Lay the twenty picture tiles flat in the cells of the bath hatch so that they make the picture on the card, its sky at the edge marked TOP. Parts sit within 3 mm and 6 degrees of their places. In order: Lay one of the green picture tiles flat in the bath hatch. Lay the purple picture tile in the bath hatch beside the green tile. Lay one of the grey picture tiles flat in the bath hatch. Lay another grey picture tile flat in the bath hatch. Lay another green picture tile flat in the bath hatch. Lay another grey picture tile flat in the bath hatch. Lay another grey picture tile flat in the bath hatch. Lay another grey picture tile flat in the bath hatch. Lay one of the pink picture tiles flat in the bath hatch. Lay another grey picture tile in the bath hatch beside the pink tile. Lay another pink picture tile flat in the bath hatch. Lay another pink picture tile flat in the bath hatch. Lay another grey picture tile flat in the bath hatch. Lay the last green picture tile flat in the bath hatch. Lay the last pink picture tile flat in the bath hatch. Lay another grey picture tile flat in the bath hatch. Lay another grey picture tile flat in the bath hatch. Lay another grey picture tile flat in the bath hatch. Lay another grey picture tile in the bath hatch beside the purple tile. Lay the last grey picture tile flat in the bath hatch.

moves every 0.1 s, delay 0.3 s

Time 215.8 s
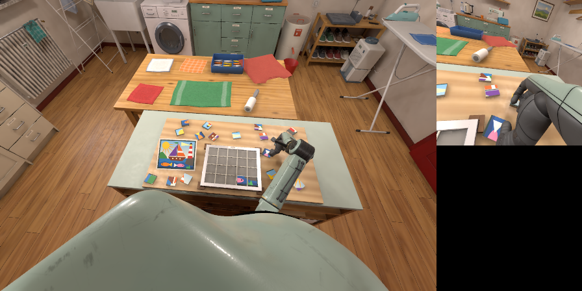C556 R579686376470594519554501584028t522524628i522589631m508552590r487549579e535658271 E546555

R535500535501512499500
R534502534500512499500
R533504532500511498500
R527506526501509498500
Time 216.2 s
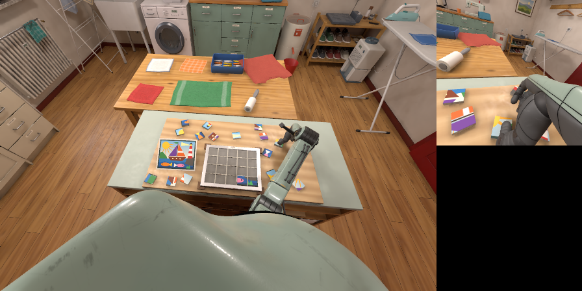C556 R596686392474594523568501573028t522524628i522589631m508552590r487549579e544649285 E546555

R520508520501507499500
R511508511500504499500
R504506504500502499500
hold
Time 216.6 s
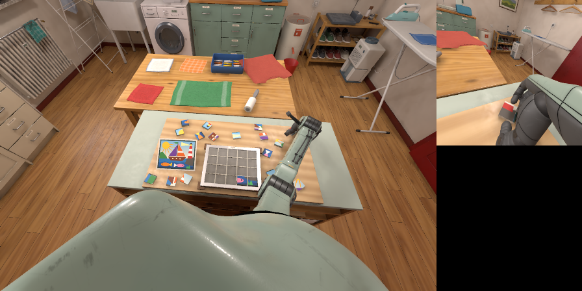C556 R610687406478594527579501562028t522524628i522589631m508552590r487549579e552637298 E546555

R499502499
hold
R500501500
hold
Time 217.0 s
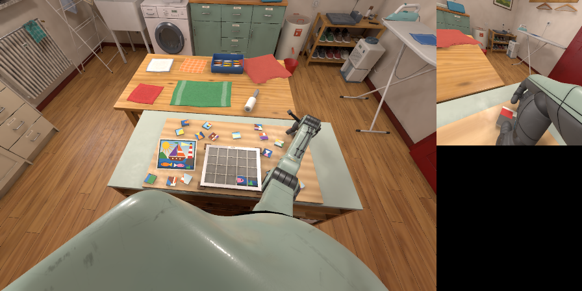C556 R614690409480594527581501558028t522524628i522589631m508552590r487549579e554633301 E546555

hold
R500504500
R500508499
R500509499
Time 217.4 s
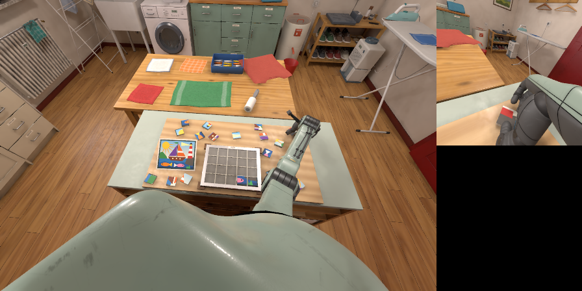C556 R614690409480594528581500558028t522524628i522589631m508552590r487549579e554634301 E546555

R500508500t500501500
R501506500t500505500i500496499
Rt500508500i501493499
Rt500508500i501490500
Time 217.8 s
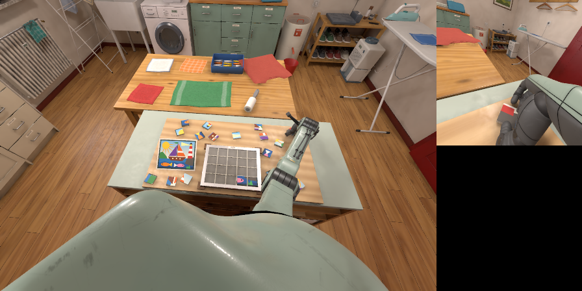C556 R613693408480594527581500558028t522524628i522589631m508552590r487549579e554634301 E546555

Rt500499500i500499500
Rt501503498i501496498m500500498r500500498
R499502500t501507497i502492496m500499496r500500496
Rt501509497i502491496
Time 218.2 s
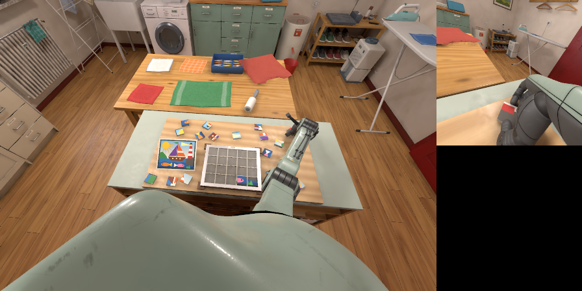C556 R614694409480594528581500558023t522527630i522586632m508552590r487549579e554633301 E546555

Ri501491497m500500496r500500497
Rt500510497i501490496m500500496r500500497
Rm500500496r500500497
R500498500m500500496r500501497
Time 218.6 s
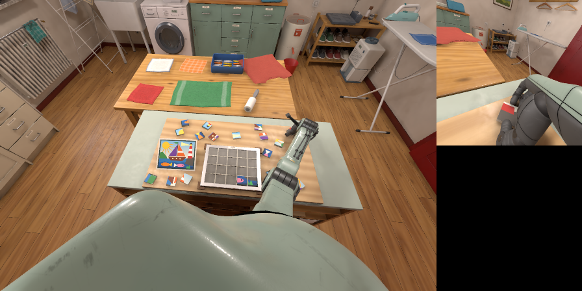C556 R614694409480594528581500558023t523527629i523586630m508551586r487549576e554633301 E546555

R500494500m500500496r500501497
R499489499500499500500
R496483496m500501497r500501497
R491481490500497500500
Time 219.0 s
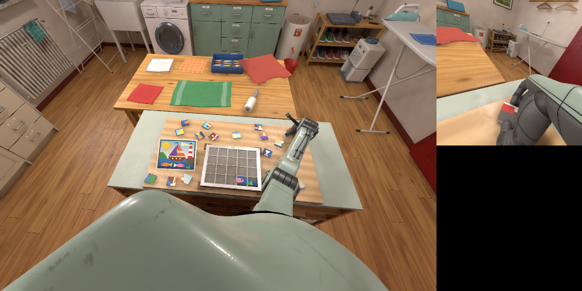C556 R614694408480594527581500558023t522527629i522586630m508552581r487549572e554633301 E546555

R483483483500493500500
R476487476500490500500m500502498r500501498
R470493470500489500500
R467498467500488501500
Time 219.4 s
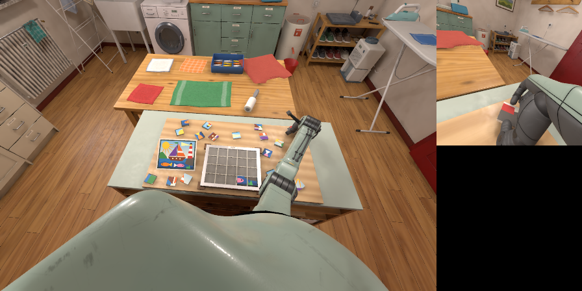C556 R610687405479594527579500561023t522527629i522586630m508553577r487551569e553637298 E546555

R466500466500487501500
R466500466500486501500
R465501466499487501500
R465501466499487501500
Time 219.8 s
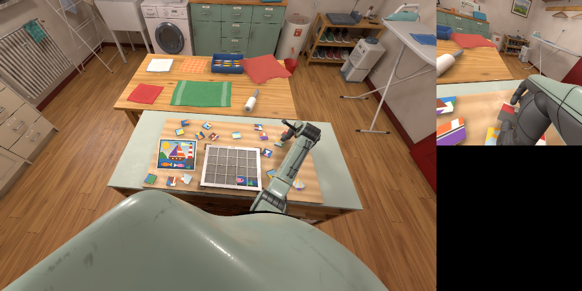C556 R597684392476594524568499574024t522527629i522586630m508555575r487552567e545648287 E546555

R465500465500487501500
R466500465500487501500
R466501465499486501500
R465501466499486501500
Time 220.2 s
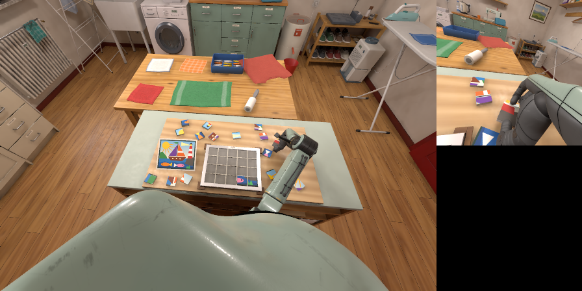C556 R581684377472594518552499585024t522527629i522586630m508555575r487552567e537656274 E546555

R465501466499487501500
R465501465499487501500
R465501465499487501500
R467502467500487501500
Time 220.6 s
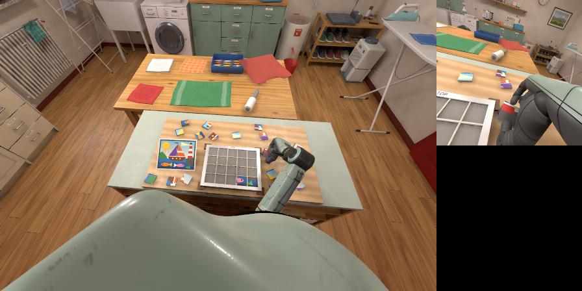C556 R566684361469594512535499594024t522527629i522586630m508555575r487552567e529661262 E546555

R471504472500489502500
R478506478499492502500
R488506488499495501500
R496505495
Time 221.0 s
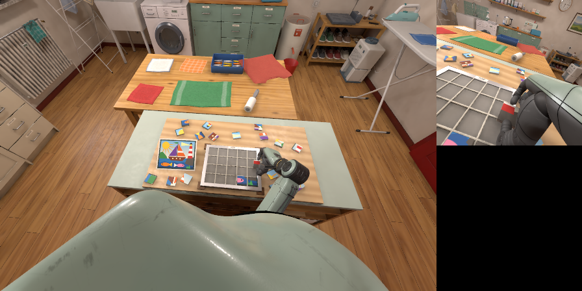C556 R551685346467594507517499599024t522527629i522586630m508555575r487552567e520664251 E546555

R499503499
hold
hold
R500503500500499500500
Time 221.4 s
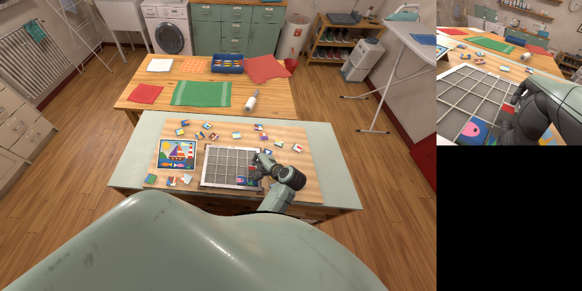C556 R546687341466594504511500599024t522527629i522586630m508555575r487552567e517665246 E546555

R500507500
R500507500500499501500
R500506500t500508498i501492498
R500504500500500500500t500503499i500497499
